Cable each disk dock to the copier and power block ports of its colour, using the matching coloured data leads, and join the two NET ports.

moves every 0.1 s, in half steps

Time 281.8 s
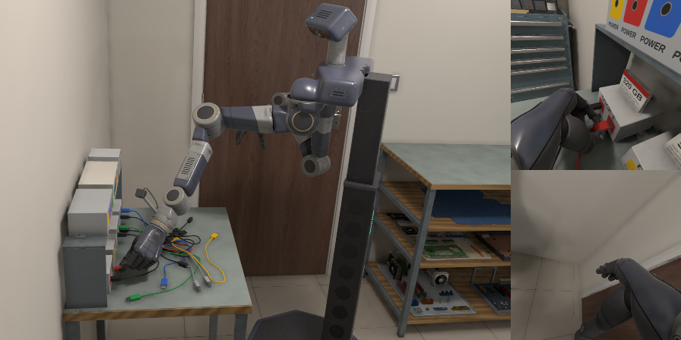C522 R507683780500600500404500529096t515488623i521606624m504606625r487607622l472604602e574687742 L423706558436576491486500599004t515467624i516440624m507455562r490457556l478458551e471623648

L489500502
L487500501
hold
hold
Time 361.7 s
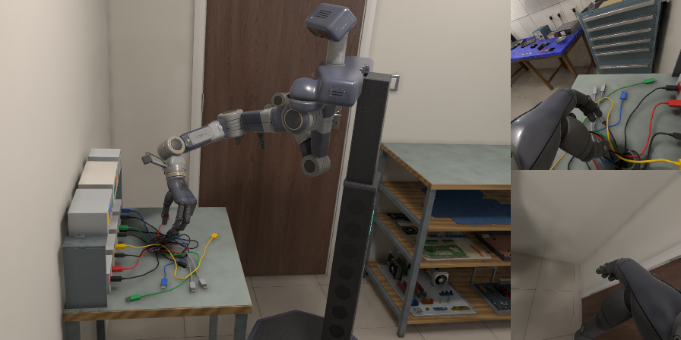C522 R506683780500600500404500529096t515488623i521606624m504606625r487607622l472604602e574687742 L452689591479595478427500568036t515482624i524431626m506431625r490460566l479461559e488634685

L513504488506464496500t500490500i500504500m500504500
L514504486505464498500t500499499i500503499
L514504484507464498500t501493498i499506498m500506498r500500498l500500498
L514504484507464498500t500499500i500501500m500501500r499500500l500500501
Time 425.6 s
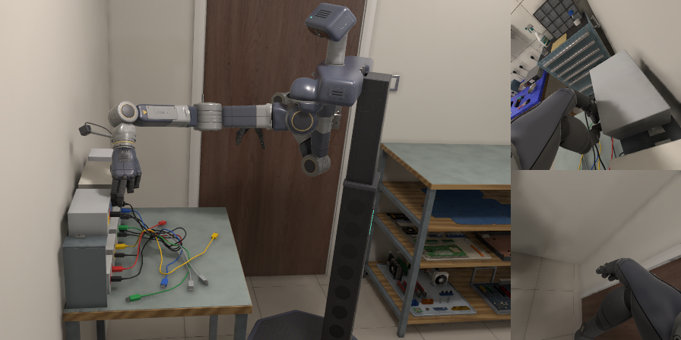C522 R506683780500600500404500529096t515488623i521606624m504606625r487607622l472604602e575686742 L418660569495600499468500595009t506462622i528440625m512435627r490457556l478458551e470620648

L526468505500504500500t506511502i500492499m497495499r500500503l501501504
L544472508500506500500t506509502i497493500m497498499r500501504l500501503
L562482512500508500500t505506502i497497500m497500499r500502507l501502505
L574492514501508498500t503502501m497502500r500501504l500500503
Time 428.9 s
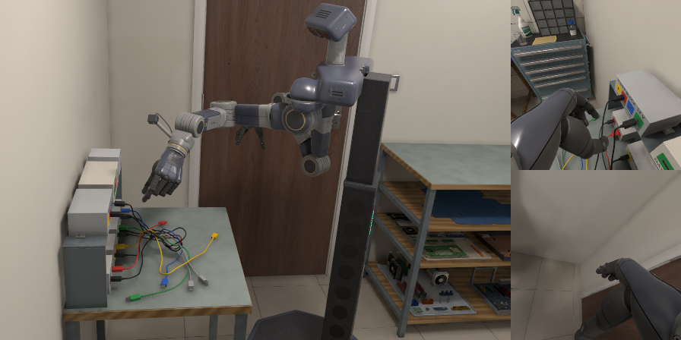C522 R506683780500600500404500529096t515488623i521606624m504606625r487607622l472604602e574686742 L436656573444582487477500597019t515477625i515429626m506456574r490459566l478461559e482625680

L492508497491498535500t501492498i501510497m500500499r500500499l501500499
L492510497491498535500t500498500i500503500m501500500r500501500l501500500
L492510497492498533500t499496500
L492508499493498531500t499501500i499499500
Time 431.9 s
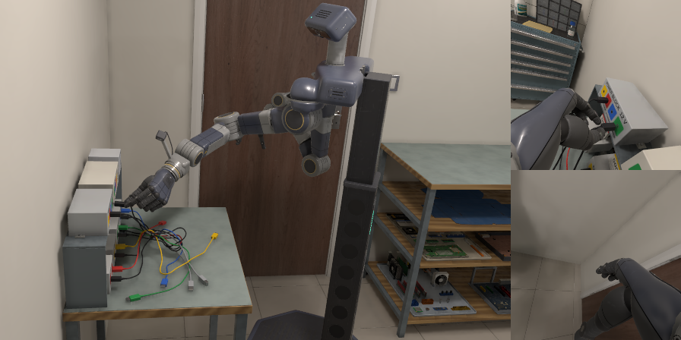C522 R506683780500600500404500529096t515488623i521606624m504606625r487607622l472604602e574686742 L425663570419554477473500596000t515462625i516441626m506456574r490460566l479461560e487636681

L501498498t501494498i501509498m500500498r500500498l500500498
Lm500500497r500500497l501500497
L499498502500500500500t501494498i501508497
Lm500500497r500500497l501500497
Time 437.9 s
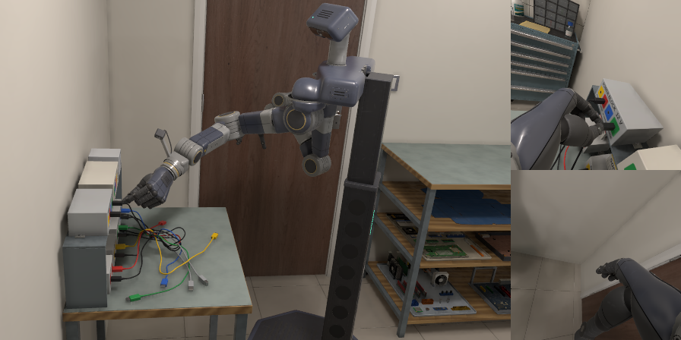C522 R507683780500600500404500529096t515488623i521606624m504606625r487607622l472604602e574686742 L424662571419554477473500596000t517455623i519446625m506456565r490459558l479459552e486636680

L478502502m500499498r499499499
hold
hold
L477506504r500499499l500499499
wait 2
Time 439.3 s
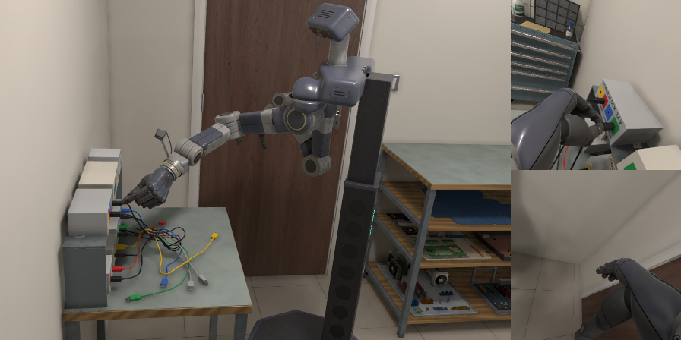C522 R507683780499600500404500529096t515488623i521606624m504606625r487607622l472604602e574686742 L424662571419553477473501596000t517454623i519446625m506455563r490458556l478458551e486635681

hold
L475510506
hold
hold
L489504502t501488495i501516493m500500501l501501501
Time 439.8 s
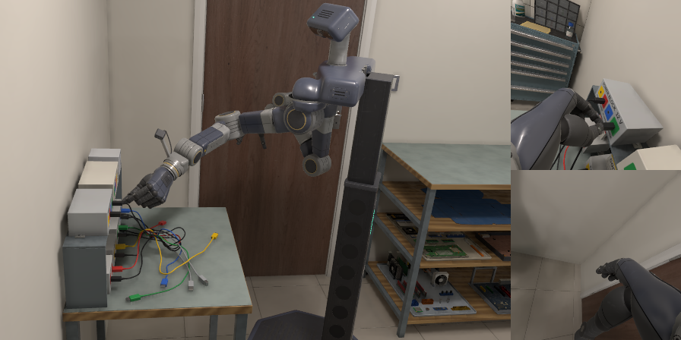C522 R507683780499600500404500529096t515488623i521606624m504606625r487607622l472604602e574686742 L424662571419554477473501596000t517454622i519445625m506455563r490458556l478458551e486635681

L500498500t500500499i500506497m500501505r500501504l500500502
L510494502t498514502i498493500m500499507r500502508l501503505
L519488505t498518502i498488501m500501509r500502508l501502504
L531482507501500498500t499517502i498487501m500500507l500501503
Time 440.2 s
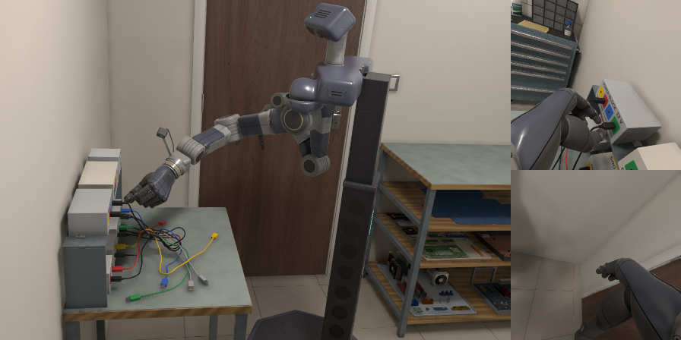C522 R506683780500600500404500529096t515488623i521606624m504606625r487607622l472604602e574686742 L426660572419554478474500597006t515467624i517437626m506456571r490460564l479460556e488638682

L542478507503500492500i498493500m500500502l500500502
L549478507505500481500t500503500m500500502r500500502
L550480508509500469500l500500502e485440512
L552484509511500466500e485438507
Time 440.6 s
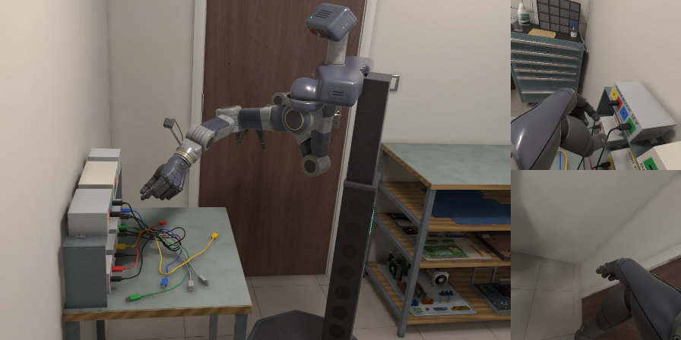C522 R507683780500600500404500529096t515488623i521606624m504606625r487607622l472604602e574686742 L437656574429568481474500597013t515473624i515433625m506456574r490460566l478460558e487631684

L553488507509500465500l500500502e489452502
L545490504509500465500e488458498
L537492503509500463500e486466491
L527494501509500463500l501501501
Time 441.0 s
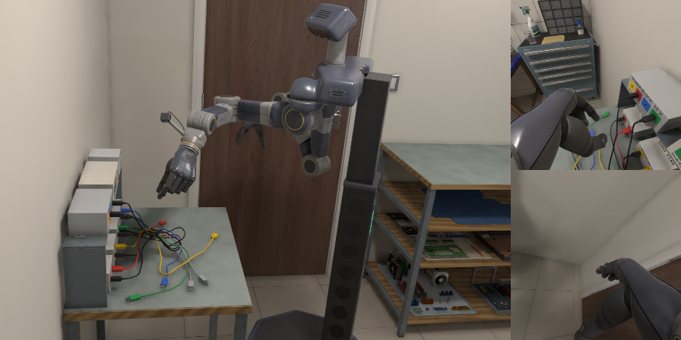C522 R507683780500600500404500529096t515488623i521606624m504606625r487607622l472604602e574687742 L447655575451586487474500597013t515473624i515433625m506456574r490460566l478460559e484621684

L519496501510500467500
L511496500505500481500
hold
hold
hold
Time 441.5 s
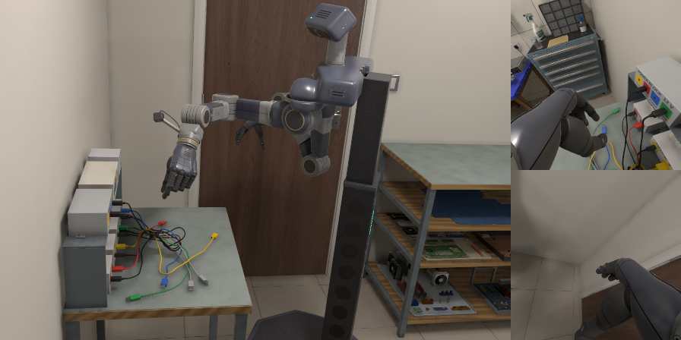C522 R506683780500600500404500529096t515488623i521606624m504606625r487607622l472604602e574687742 L449655575462592489474500597013t515473624i515433625m506456574r490460566l479461560e482619681

Lt500501501i500498501
Lt500509501i500488502m499499511
Lt500523502i501476502m498491532
Lt500533499i504468499m498464547
Lt500530497i507474497m498442538
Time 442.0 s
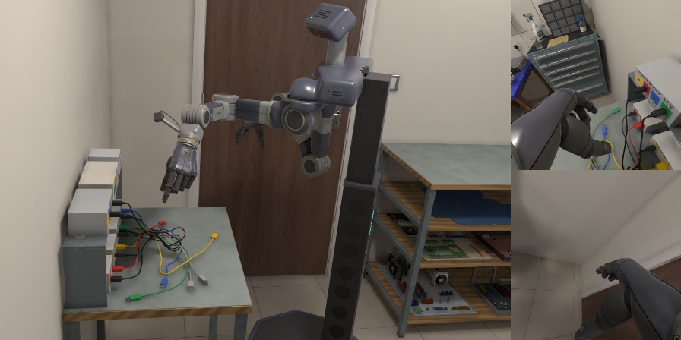C522 R506683780500600500404500529096t515488623i521606624m504606625r487607622l472604602e574687742 L449655575462592489474500597038t515487627i516416628m505454596r490460566l479461560e482619681

Li507484497m502452519
Lm502469503
Lm502488499
hold
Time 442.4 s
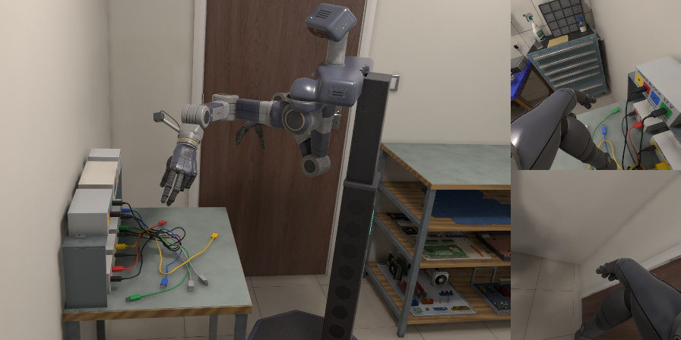C522 R506683780500600500404500529096t515488623i521606624m504606625r487607622l472604602e574687742 L449655575462592489474500597096t515511623i523394624m506396626r490460566l479461560e482619681

hold
hold
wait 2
L501500509t500490501i500508501m500507500
L499502519501502498500t500484501i500515501m500513500
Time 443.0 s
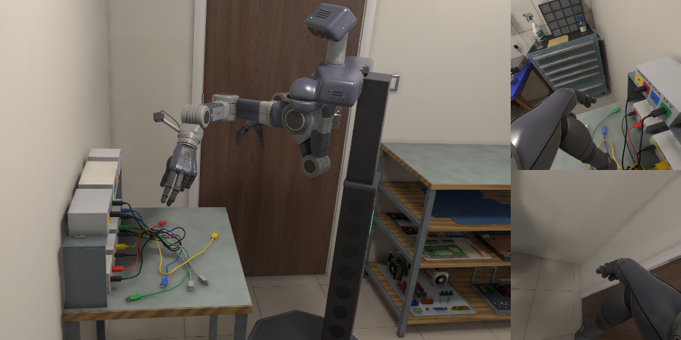C522 R506683780500600500404500529096t515488623i521606624m504606625r487607622l472604602e574687742 L449655576462592490474500597096t515510624i523396625m506395625r490460566l479461560e483619682

L497502526501508498500t500485501i500514501m500513501
L495502530501516498500t500488500i500511500m500513500
L495502537501526496500t500487500i500512500m500512500e515484523
L494502540502534494500t500486500i500511500m500512500
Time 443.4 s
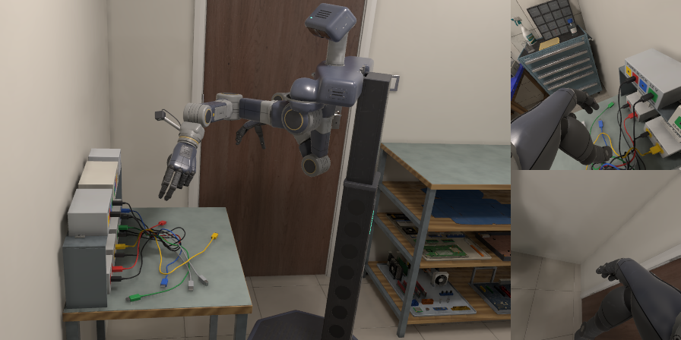C522 R506683780500600500404500529096t515488623i521606624m504606625r487607622l472604602e574687742 L447656583463593495486500599063t515491624i523414626m506413625r490460566l479461560e486618686

L492504546500536494500t500488500i500511500m500512500
L490506552500536494500t500490500i500512500m500512500
L490506556500534494500t500491500i500512500m500512500
L490504556500534496500t500491500m500511500
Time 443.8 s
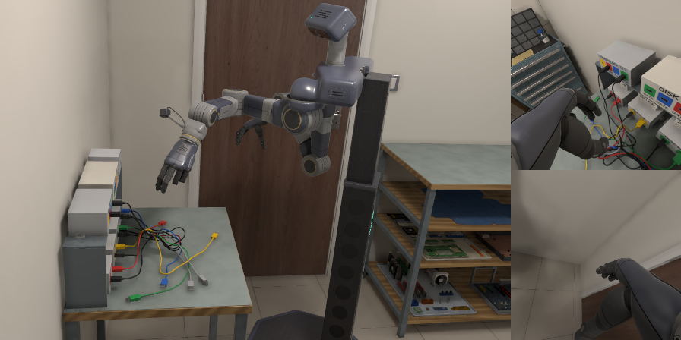C522 R506683780500600500404500529096t515488623i521606624m504606625r487607622l472604602e574687742 L445657595468595504514500599034t515478624i523429626m506428625r490460566l479461560e491616692

L490506556498536495500t501497499i500503499m500503499r500500499l500500499e524494522
L491506554498536493500t500499500i500503500m500503500r500499500l500500499e523492524
L488504555498534495500t500497499i500503499m500502499e523492519
L488506555498534495500t501489498i500506499m500506499r500499498l500500498e522498516
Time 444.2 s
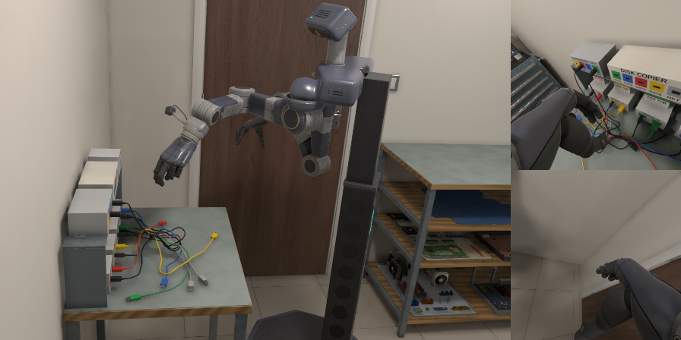C522 R507683780500600500404500529096t515488623i521606624m504606625r487607622l472604602e575686742 L442658608474596511540501592025t515473624i523434625m506433625r490460566l479461559e496615697

L490506556498536495500t500499500i500501500m500501500r500501500l500500501
L489504558498536495500t501494499i500503500m500503500r500500499l500500499
L488504555498536495500t499505501i500497501m500498501r500500501l500500501
L488506555498536495500t500503501i500499501r500500501
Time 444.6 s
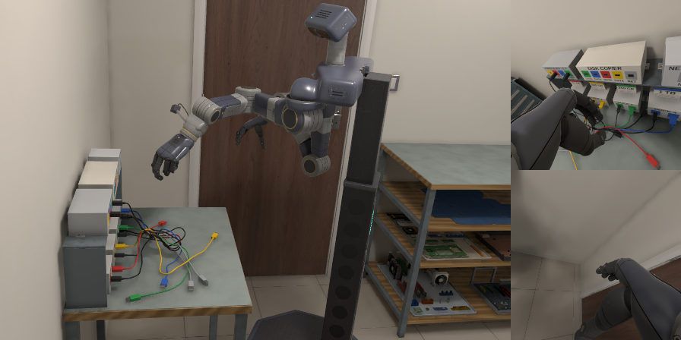C522 R506683780500600500404500529096t515488623i521606624m504606625r487607622l472604602e574687742 L440660620481597514561500579016t516468623i523437625m506436625r490460565l479461559e501616701

L488510555497534497500
L488514555497534497500e520506514
L491522552495536496500e517506511
L491530548495536496500
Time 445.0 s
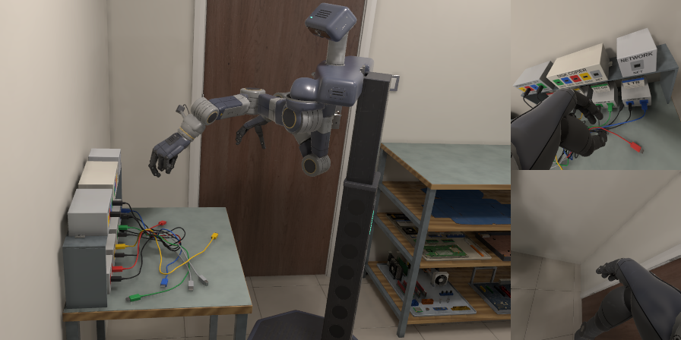C522 R506683780500600500404500529096t515488623i521606624m504606625r487607622l472604602e574686742 L437663634489598515582500557022t515472624i523435626m506435625r490460566l479461559e506618704

L492540540496534499500
L494548528496534499500
L496552516494534498500
L499556508494536498500
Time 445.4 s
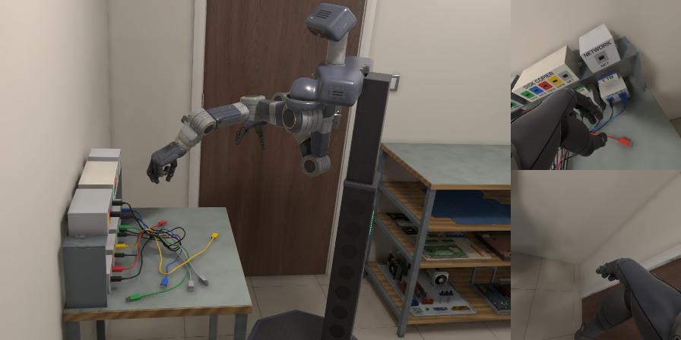C522 R506683780500600500404500529096t515488623i521606624m504606625r487607622l472604602e574687742 L435674641495599513594500533022t515472624i523435626m506435625r490460566l479461559e506625703

L501558503494536498500e486540480
L500558500494534500500e487540478
L500558500496534500500e487544476
L502556501496536500500e490544475
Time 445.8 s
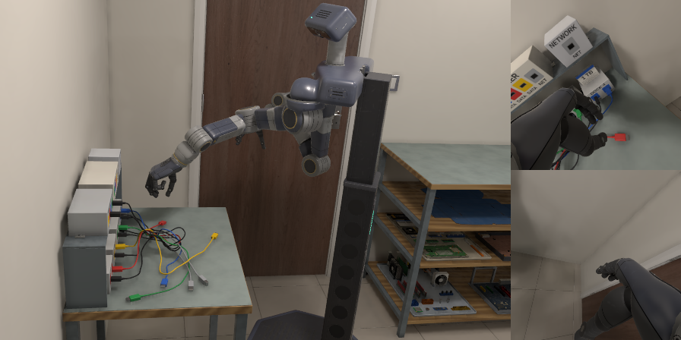C522 R507683780500600500404500529096t515488623i521606624m504606625r487607622l472604602e574687742 L435687641499600509600500506022t515472624i523435626m506435625r490460566l479461559e504635699

L503548499494536500500
L503544499494534500500
L502538501495534502500
L502530501495532502500
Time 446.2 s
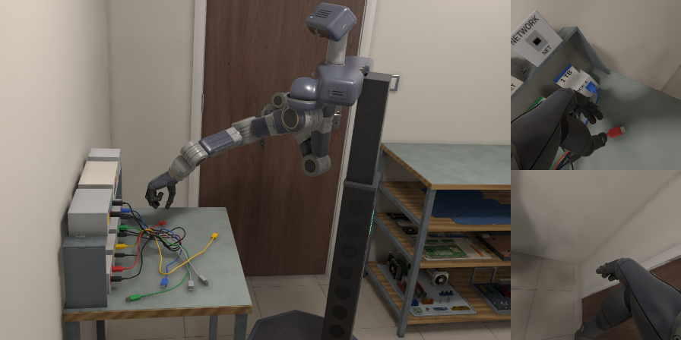C522 R506683780500600500404500529096t515488623i521606624m504606625r487607622l472604602e575686742 L435698641501600505598500479022t515472624i523435626m506435625r490460566l479461559e502644693

L502524501497522501500
L502518501
L502510501500502500500e498500499
hold
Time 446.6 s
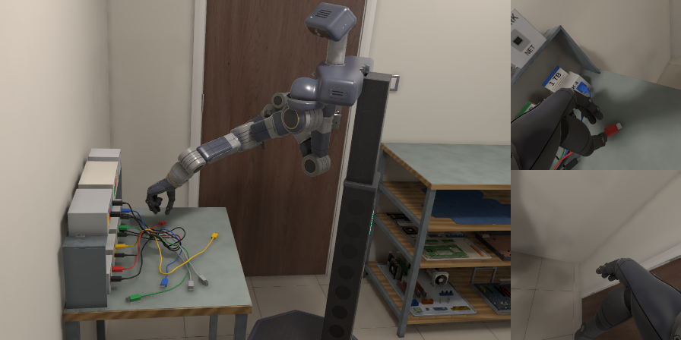C522 R506683780500600500404500529096t515488623i521606624m504606625r487607622l472604602e575686742 L435702642501600503595500469022t515472624i523435626m506435625r490460566l479461559e502647691

hold
hold
hold
L503514499t500501500i500499499m500499500
L503530499500498500500
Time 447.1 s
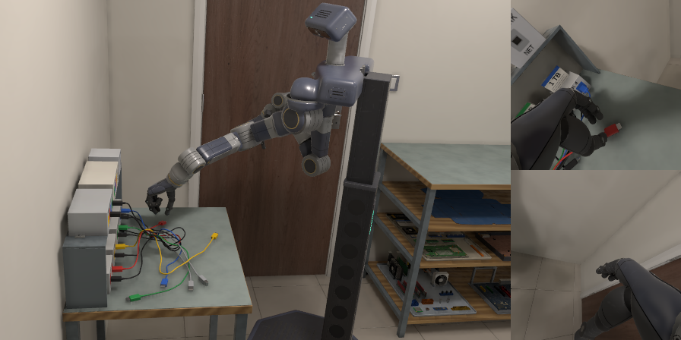C522 R506683780500600500404500529096t515488623i521606624m504606625r487607622l472604602e575686742 L435703642501600503595500469022t515472624i523435626m506434625r490460566l479461559e502647690

L504538500500496500500
L504540500
L503534499e503510497
L502524501e501504498
